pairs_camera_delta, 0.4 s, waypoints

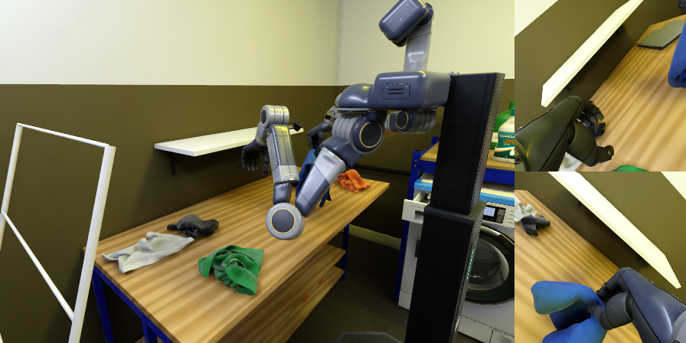R 252 -84 1182, 1 96 29, -79 -17 59, 0, tips 24 34 123, 22 52 126, 4 46 125, -11 42 119, -28 49 109. L 9 -3 960, -1 93 36, 46 32 -83, 51, tips 15 -14 125, 21 -79 125, 4 -80 126, -12 -79 121, -27 -82 109. Base. Camera 1354, -3 -96 -28

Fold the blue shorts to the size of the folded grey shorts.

R: position x=-13 y=+26 z=+21 rotation rx=-1.6 ry=-3.5 rz=-3.2 grip=-1 thumb thumb_x=-2 thumb_y=+41 thumb_z=-23 index index_x=-5 index_y=-30 index_z=-16 middle middle_x=+1 middle_y=-11 middle_z=-7 ring ring_x=+0 ring_y=-1 ring_z=+0 little little_x=+0 little_y=+0 little_z=+0 | L: position x=+0 y=+0 z=+0 grip=+1 thumb thumb_x=+0 thumb_y=+0 thumb_z=+0 index index_x=+0 index_y=+0 index_z=+0 middle middle_x=+0 middle_y=+0 middle_z=+0 ring ring_x=+0 ring_y=+0 ring_z=+0 little little_x=+0 little_y=+0 little_z=+0 | base forward=+0 left=+0 turn_left=+0.0
